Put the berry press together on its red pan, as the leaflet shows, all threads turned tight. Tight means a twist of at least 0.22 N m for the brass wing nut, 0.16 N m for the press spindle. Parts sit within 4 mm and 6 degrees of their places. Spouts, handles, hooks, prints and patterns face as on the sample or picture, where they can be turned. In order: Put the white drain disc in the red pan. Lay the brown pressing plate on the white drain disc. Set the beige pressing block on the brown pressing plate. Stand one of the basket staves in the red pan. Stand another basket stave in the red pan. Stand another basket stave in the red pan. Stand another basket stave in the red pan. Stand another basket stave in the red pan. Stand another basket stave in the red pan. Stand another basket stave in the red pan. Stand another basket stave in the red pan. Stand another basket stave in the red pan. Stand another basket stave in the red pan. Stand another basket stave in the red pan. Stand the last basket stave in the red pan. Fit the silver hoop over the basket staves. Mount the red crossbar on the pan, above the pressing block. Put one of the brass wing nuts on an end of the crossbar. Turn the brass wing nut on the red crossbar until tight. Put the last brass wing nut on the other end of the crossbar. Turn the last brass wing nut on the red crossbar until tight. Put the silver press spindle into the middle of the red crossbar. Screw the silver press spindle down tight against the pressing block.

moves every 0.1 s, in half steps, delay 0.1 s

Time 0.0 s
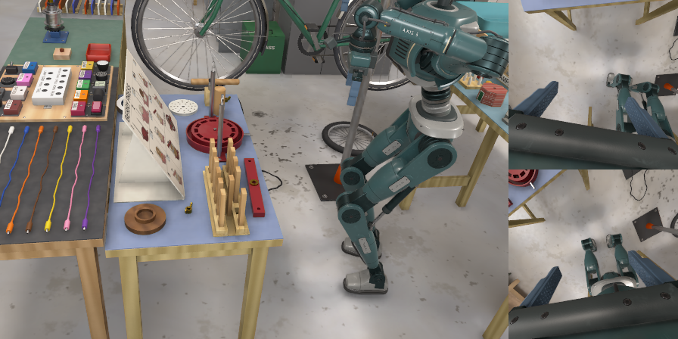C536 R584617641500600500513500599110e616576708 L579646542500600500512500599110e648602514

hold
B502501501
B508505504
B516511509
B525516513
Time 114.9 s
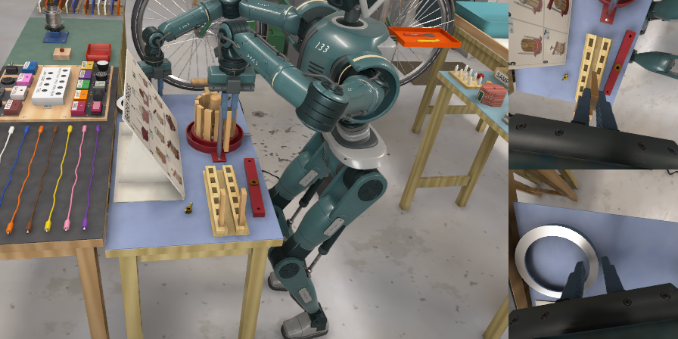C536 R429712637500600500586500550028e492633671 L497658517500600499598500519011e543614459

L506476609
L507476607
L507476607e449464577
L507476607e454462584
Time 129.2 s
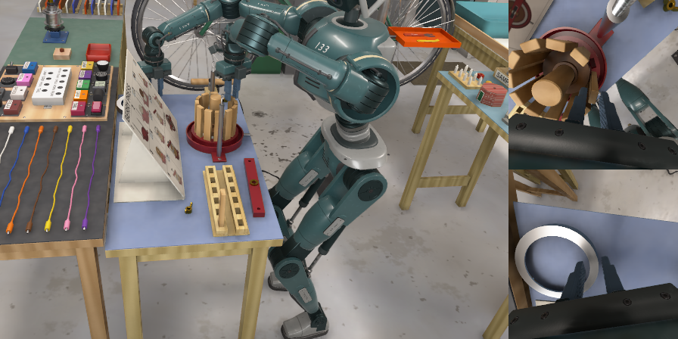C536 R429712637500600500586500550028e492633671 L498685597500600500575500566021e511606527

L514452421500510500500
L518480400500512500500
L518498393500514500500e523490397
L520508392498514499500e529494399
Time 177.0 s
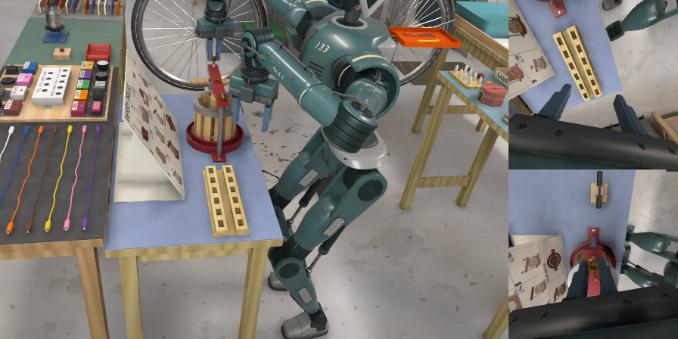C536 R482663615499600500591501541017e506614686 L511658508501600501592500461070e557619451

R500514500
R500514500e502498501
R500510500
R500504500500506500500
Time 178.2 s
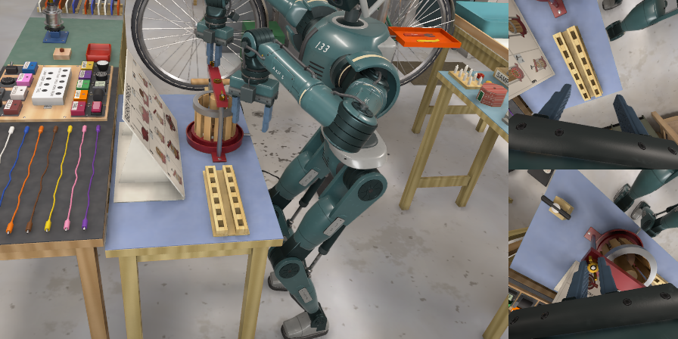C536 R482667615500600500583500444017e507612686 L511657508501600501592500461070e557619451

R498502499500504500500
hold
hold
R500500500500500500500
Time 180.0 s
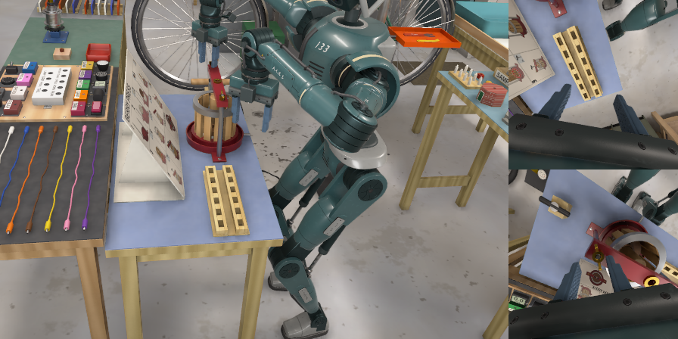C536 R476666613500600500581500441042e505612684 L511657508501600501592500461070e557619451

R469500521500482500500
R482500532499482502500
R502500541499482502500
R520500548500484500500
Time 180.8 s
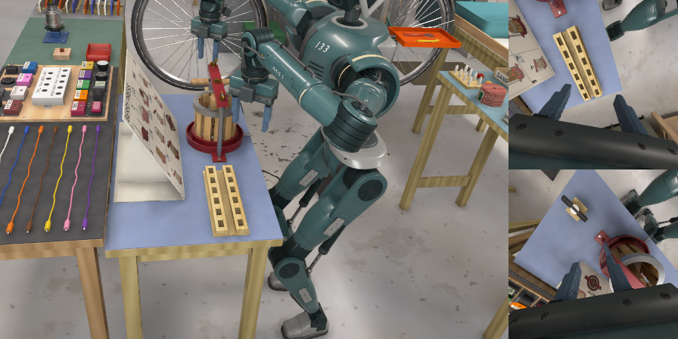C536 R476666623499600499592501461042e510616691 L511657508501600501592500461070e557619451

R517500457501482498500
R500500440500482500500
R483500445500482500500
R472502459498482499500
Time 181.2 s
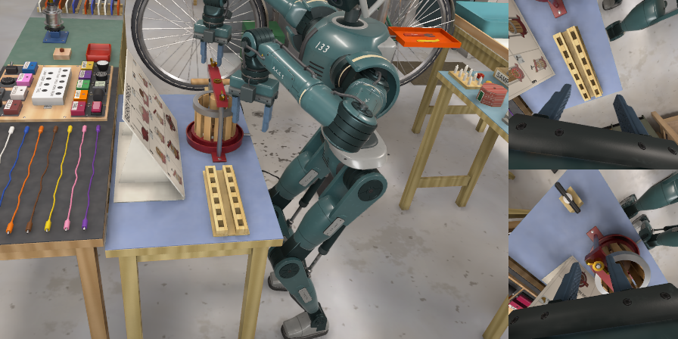C536 R479667614499600500597501476042e506613686 L511657508501600501592500461070e557619451

R464502483498484499500
R459500500499484502500
R465500518499484502500
R478500536500484500500
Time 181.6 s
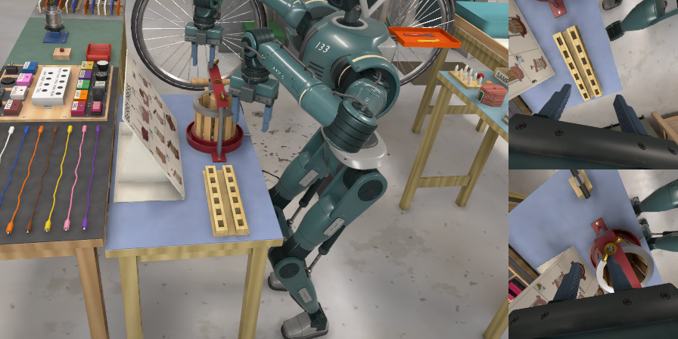C536 R474667610500600500599500486042e502613680 L511657508501600501592500461070e557619451

R496500546500482500500
R509500546500482500500
R524502533500482500500
R537502515500482500500e522498523
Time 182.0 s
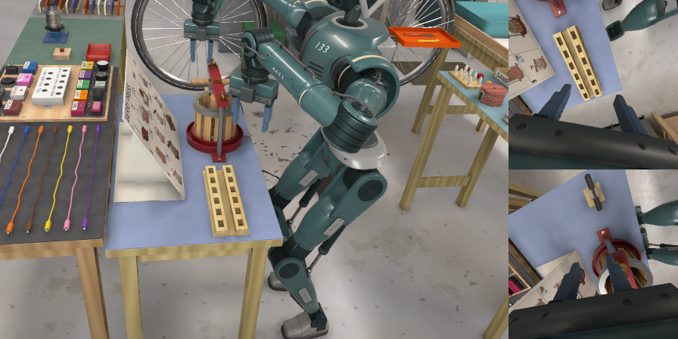C536 R472667619500600499600500500042e505616686 L511657508501600501592500461070e557619451

R539500493502482501500
R535500480502482501500
R524500458501482498500
R512500442500484497500
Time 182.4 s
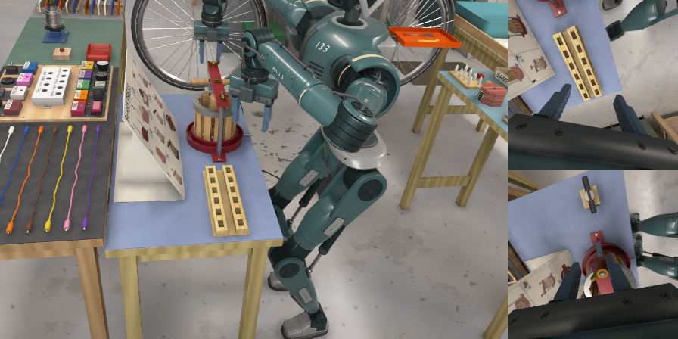C536 R479667617499600500599501513042e508615688 L511657508501600501592500461070e557619451

R496500442498484499500
R479500457500482500500
R468500479500482500500
R463502495499484502500
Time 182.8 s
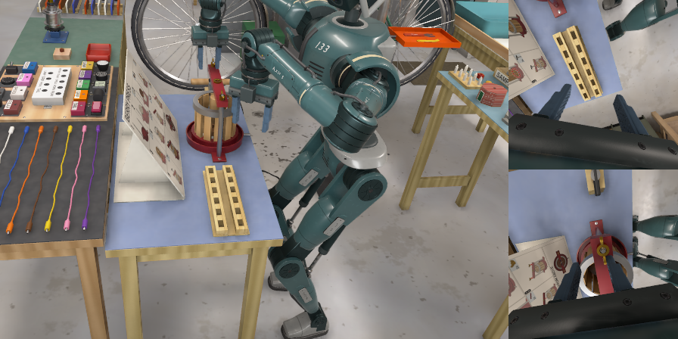C536 R478667607500600500597500526042e501613680 L511657508501600501592500461070e557619451

R463502516499484502500
R470500540500482500500
R485500547500482500500
R501500543500482500500
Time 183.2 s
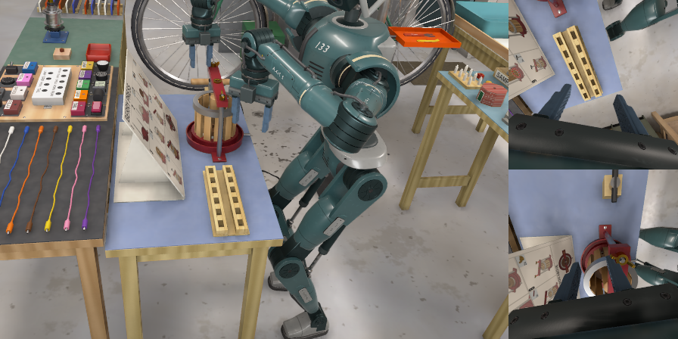C536 R471667612500600500593500538042e501615680 L511658507501600501592500461070e557619451

R521502528500482500500
R536500517500484500500
R543500499500482500500e512494510
R544500482500482500460
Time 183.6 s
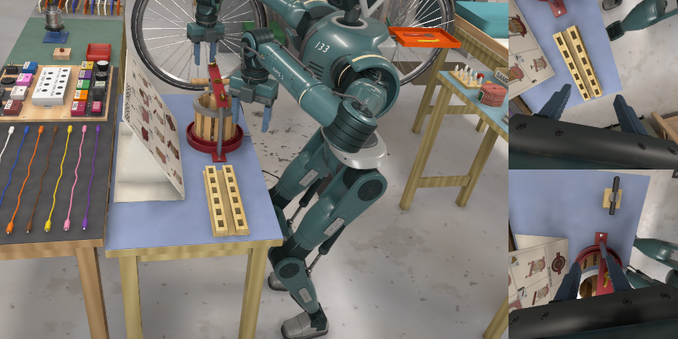C536 R475667617499600499587501549042e505617686 L511658507501600501592500461070e557619451

R532500477501488498500
R517500488
R508500499
R506500502
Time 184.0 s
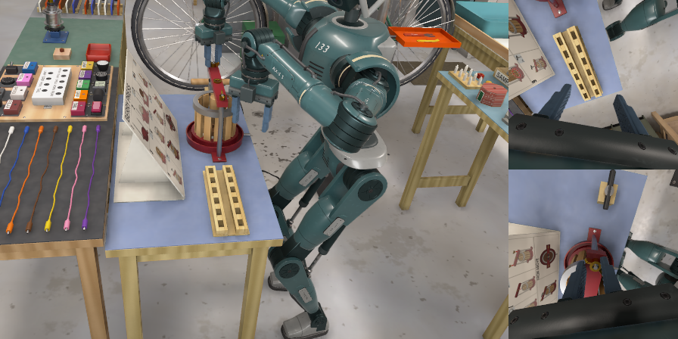C536 R481667615500600501583499555020e505615686 L511657508501600501592500461070e557619451

hold
hold
hold
R500500500499530502500
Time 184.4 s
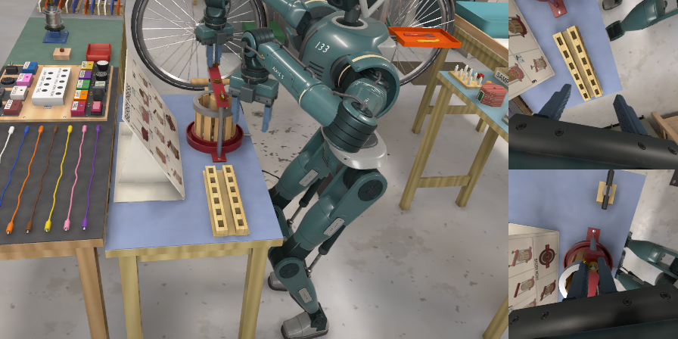C536 R482667615500600500584500555017e506615686 L511657508501600501592500461070e557619451

R500500500499560502500
R500500500500576500500
R500500500500576500500e503490500
R500500500500576500500
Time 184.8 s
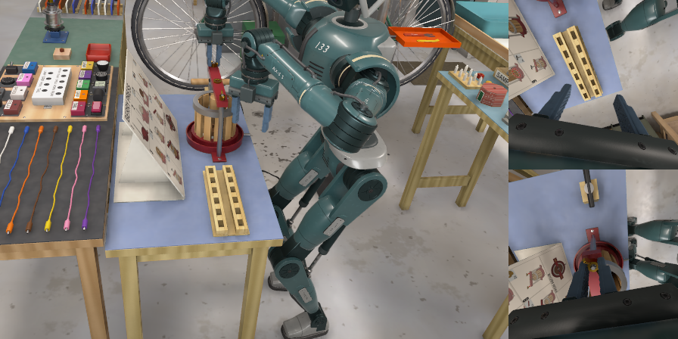C536 R482667615500600500599500516016e506615686 L511657508501600501592500461070e557619451

R500500500500572500500
R500500500500558500500
R500500500500542500500
R500500500500524500500
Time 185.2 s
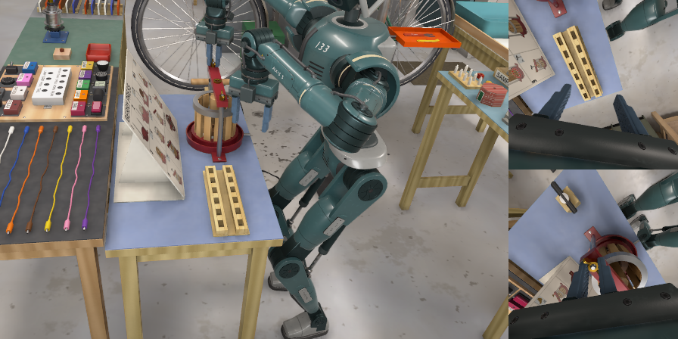C536 R482667615500600500596500471016e506614686 L511658508501600501592500461070e557619451

hold
hold
R500500500500502500511
hold
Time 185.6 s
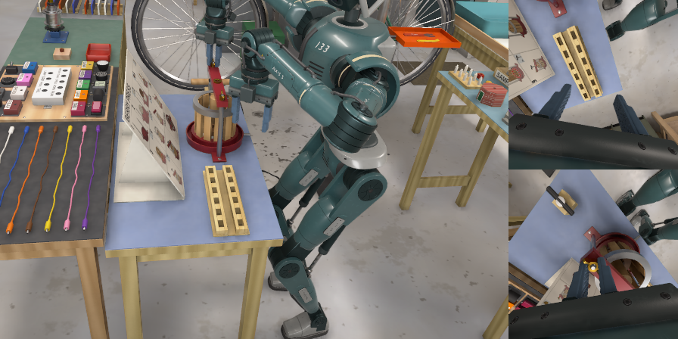C536 R482667615500600500594500465017e506614686 L511658508501600501592500461070e557619451

hold
hold
R500496500
R500478500
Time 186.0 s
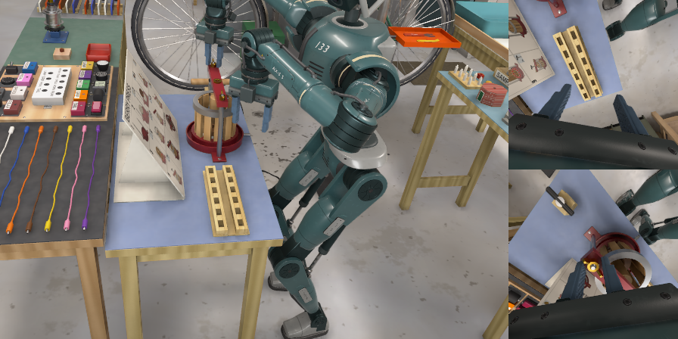C536 R482667615500600500593500465028e506614686 L511658508501600501592500461070e557619451

R499458504500498500507
R498450522500488500500
R497460544500478500500e530496527
R497504563500470500500
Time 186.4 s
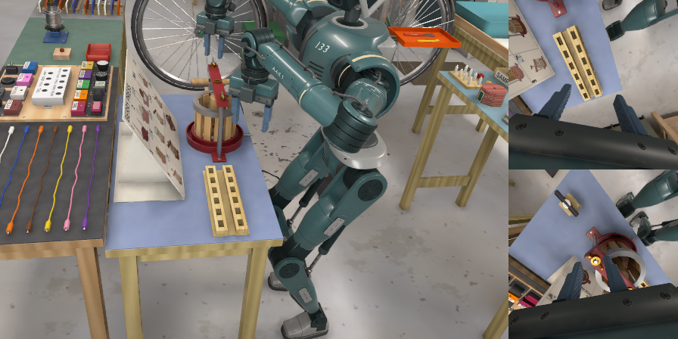C536 R481659618499600500595500470035e508612687 L511658507501600501592500461070e557619451

R496548574500466500500
R495574579500462500500
R493580577500462500500
R494584570500466500500
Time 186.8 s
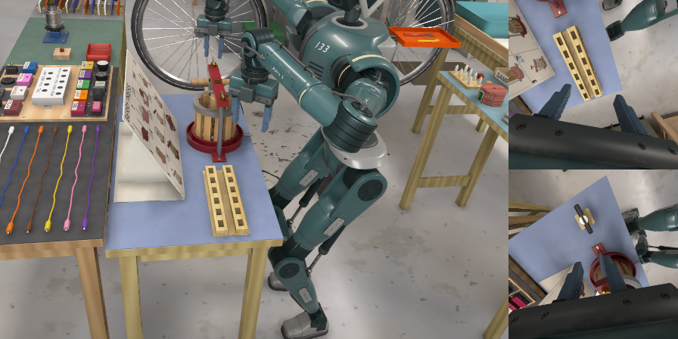C536 R480669633499600499600501495035e517620697 L511658508501600501592500461070e557619451

R495586563502470501500
R496588549502476501500
R498586534500482500500
R500572518500490500500
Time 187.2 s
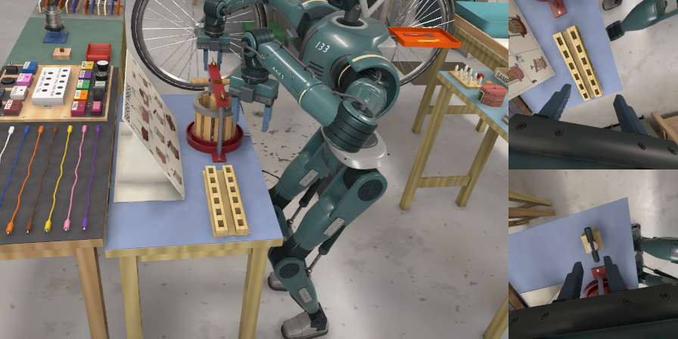C536 R479687645499600500599501515035e526629704 L511657508501600501592500461070e557619451

R501552508
R499526502
R498508499
hold
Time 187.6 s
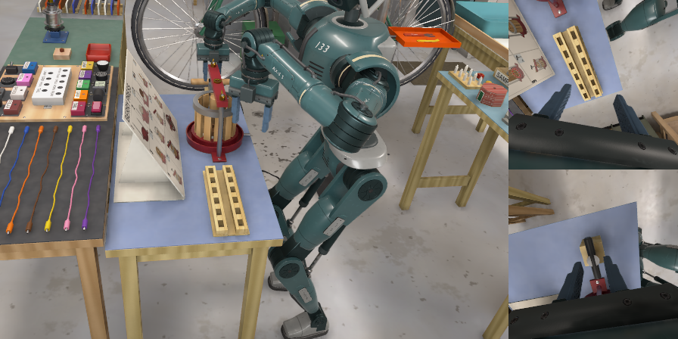C536 R479696647499600500598501518035e527632705 L511657508501600501592500461070e557619451

R500500500
R500504500
R500520500e495498496
R500536500501498498500e491496495
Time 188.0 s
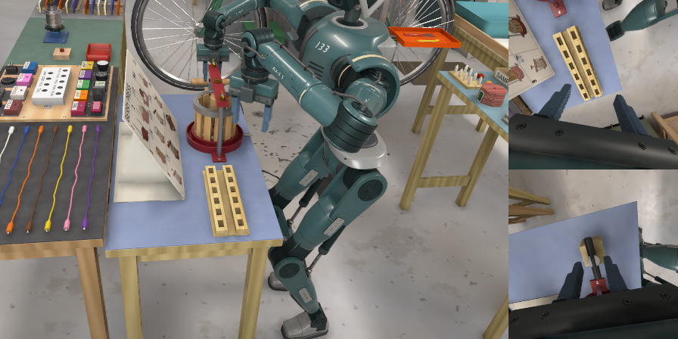C536 R479697647499600500598501518035e527632705 L511658508501600501592500461070e557619451

R499538502
R500532500
R502518501
R500506500
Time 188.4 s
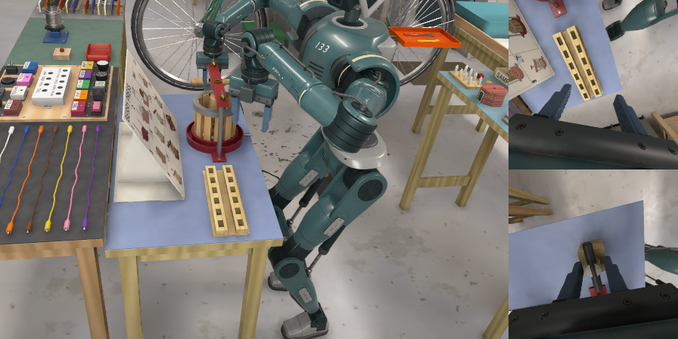C536 R479705647500600500598500518035e525632704 L511658508501600501592500461070e557619451

R500500500
R500500500500500500466
hold
hold
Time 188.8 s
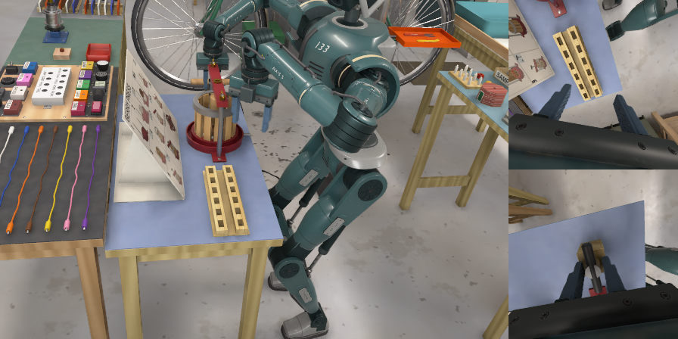C536 R479705647500600500598500518026e525632704 L511657508501600501592500461070e557619451

hold
hold
hold
R500476500
R500450500
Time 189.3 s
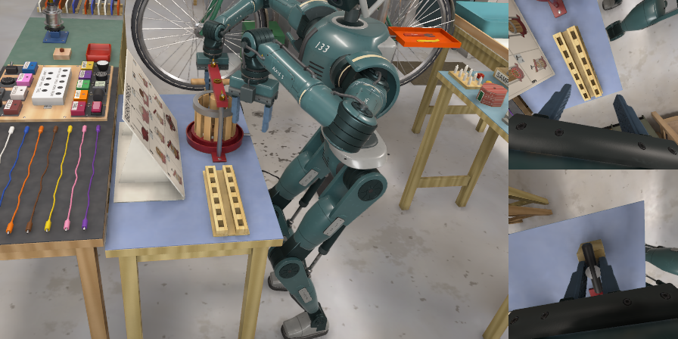C536 R479705647500600500598500518021e525632704 L511658508501600501592500461070e557619451

R501422498
R500406497
R502394494
R506392484
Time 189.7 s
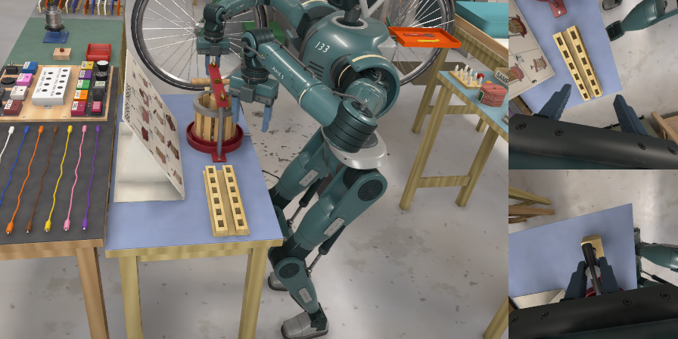C536 R479688647500600500598500518021e527630705 L511658508501600501592500461070e557619451

R514400465500502500500
R523412444e468456476
R531428425500504500500
R534440412500504500500
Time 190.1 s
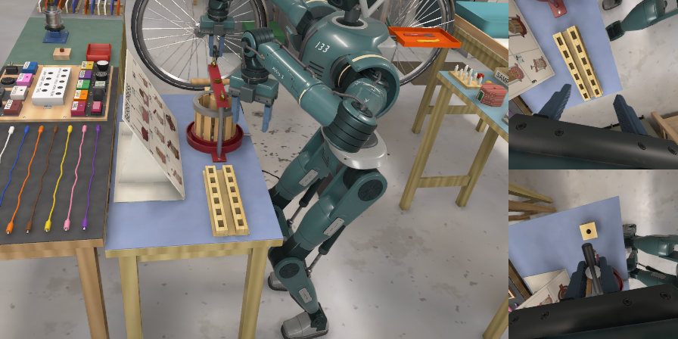C536 R483667638499600500599501517021e524624702 L511658508501600501592500461070e557619451

R537450406500504500500
R538452404500504500500
R533454403498504499500
R522454401498504499500e452440424
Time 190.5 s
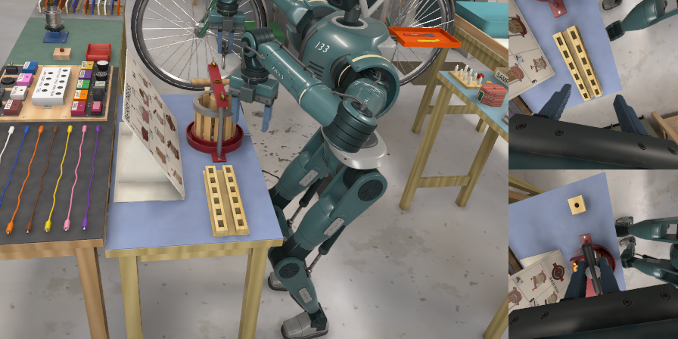C536 R491657618499600501599501514021e513613692 L511658508501600501592500461070e557619451

R505452400498504499500
R489454400500504500500
R474468406500504500500
R468486416
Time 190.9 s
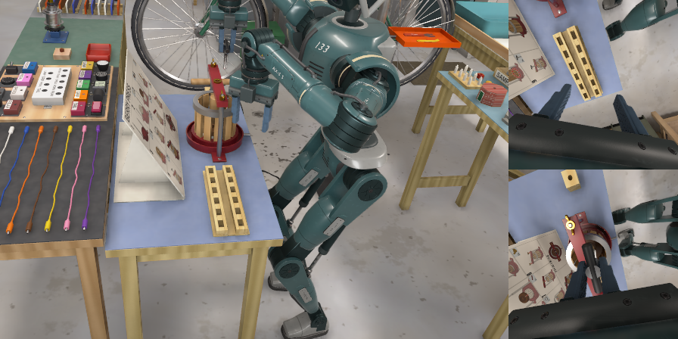C536 R491647597500600501599500511021e503601674 L511658508501600501592500461070e557619451

R475508446497502500500
R486524476
R495524493
R498514499
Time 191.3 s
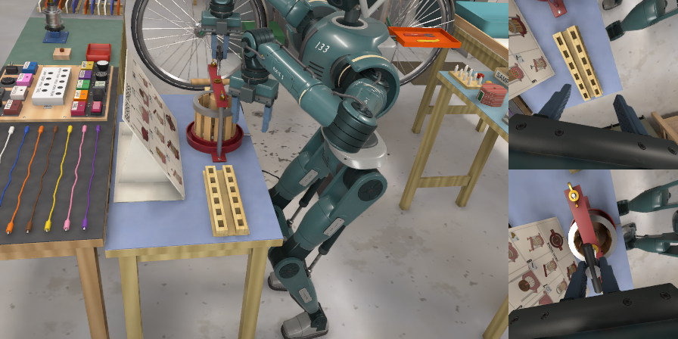C536 R487649588500600500600500510021e497600662 L511658508501600501592500461070e557619451

R498506499
Re503494500
hold
hold
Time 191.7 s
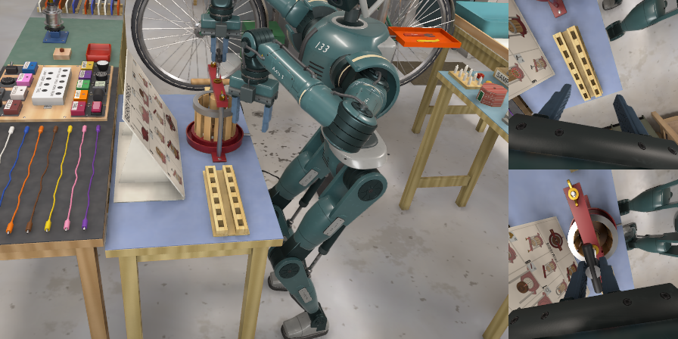C536 R487651587500600500600500510021e497600662 L511657508501600501592500461070e557619451

R500506500
R500512497
R500518497
R500520500
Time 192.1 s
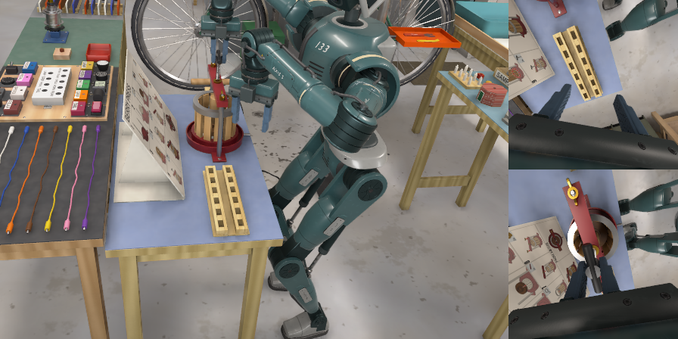C536 R487652587500600500600500510021e497600662 L511658508501600501592500461070e557619451

R500524500
R500528500
R500532500
R500534500
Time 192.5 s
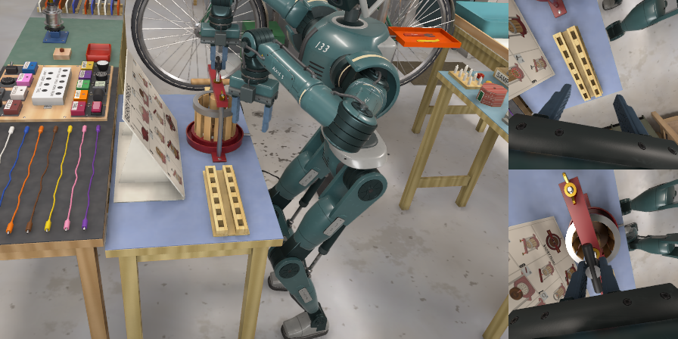C536 R487658587500600500600500510021e496602662 L511658508501600501592500461070e557619451

R500530500
R500524500
R500516500
R500508500500508500500
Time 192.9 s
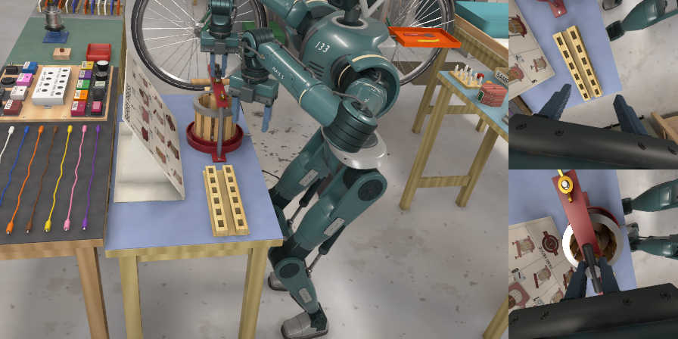C536 R487664587500600500600500510021e494605662 L511658508501600501592500461070e557619451

R500502500500542500500
R500500500500578500500e508480496
R500500500500598500500
R500500500500602500500
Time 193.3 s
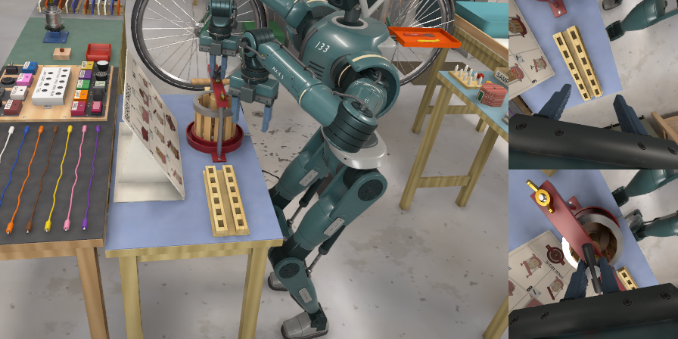C536 R487664587500600500596500473021e495604662 L511658508501600501592500461070e557619451

R500500500501602498500
R500500500501596498500e511476493
R500500500501562498500
hold
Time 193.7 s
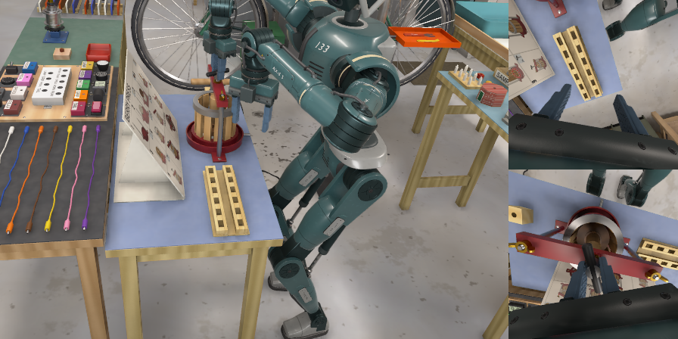C536 R487665587500600500556500417021e497599661 L511658508501600501592500461070e557619451

hold
R500500500501500498500
hold
R500500500500500500540
R500500500500500500540
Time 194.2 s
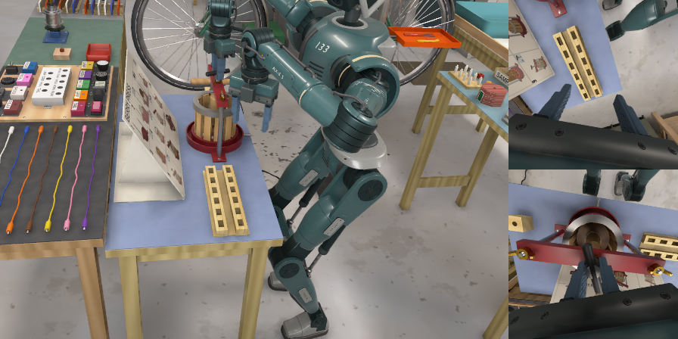C536 R487665587500600500552500415021e497598661 L511657508501600501592500461070e557619451

R500500500501500498540
R500500500501500498532
hold
hold
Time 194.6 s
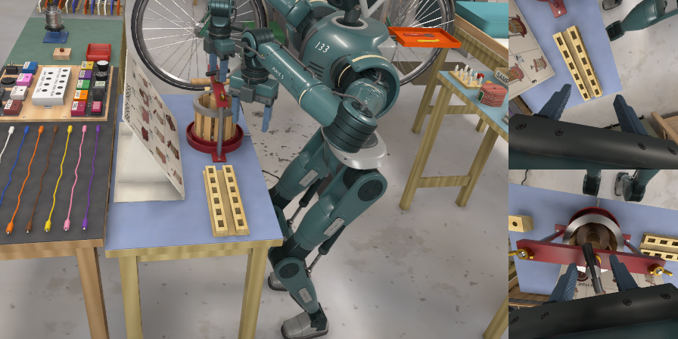C536 R487665587500600500552500415057e497598661 L511658508501600501592500461070e557619451

hold
hold
R499500502
R491494514
R484490523
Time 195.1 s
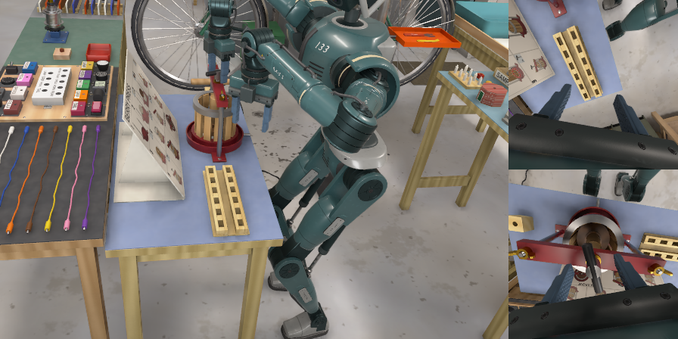C536 R487664587500600500553500415066e497598661 L511658508501600501592500461070e557619451

R466492513500492500500
R451496496500484500500
R448500504500480500500
R458502522500480500500
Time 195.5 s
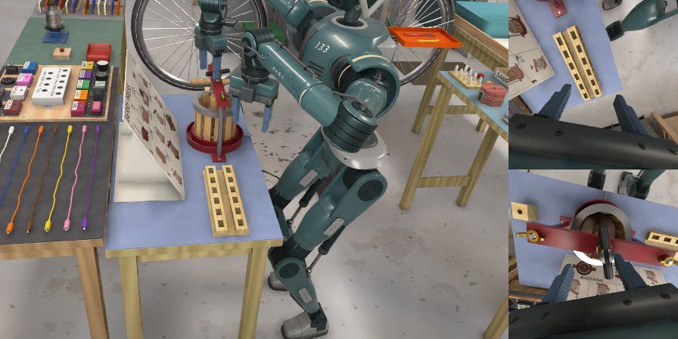C536 R479663589501600500559500419066e497600663 L511658508501600501592500461070e557619451

R477502538500482503500
R497502541502480501500
R521500541500480500500
R539500535500480500500
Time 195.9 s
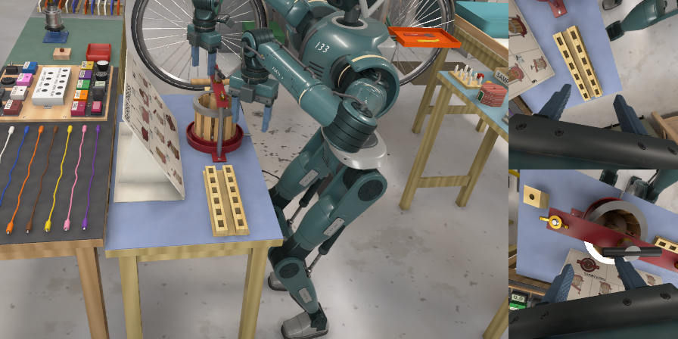C536 R475663595500600500568500427067e498603667 L511658508501600501592500461070e557619451

R547500513500480500500
R543500489500480500500e504488498
R530500467500480500500
R516500456500480500500
